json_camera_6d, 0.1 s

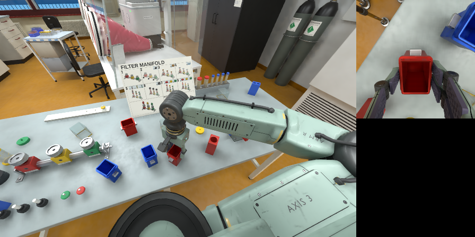R -10 135 530, 0 69 72, -83 -40 38, 52. Base. Head -17 46. Camera 549, 0 -70 -72
{"arm": {"position": [-0.010, 0.135, 0.530], "rotation": [-0.556, 0.599, -0.576, -0.831, -0.405, 0.381], "gripper": 0.052}, "base": [0.000, 0.000, 0.000], "head": [-0.298, 0.801]}

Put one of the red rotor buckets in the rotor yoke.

{"arm": {"position": [-0.010, 0.131, 0.525], "rotation": [-0.556, 0.599, -0.575, -0.831, -0.406, 0.380], "gripper": 0.043}, "base": [0.000, 0.000, 0.000], "head": [-0.297, 0.801]}
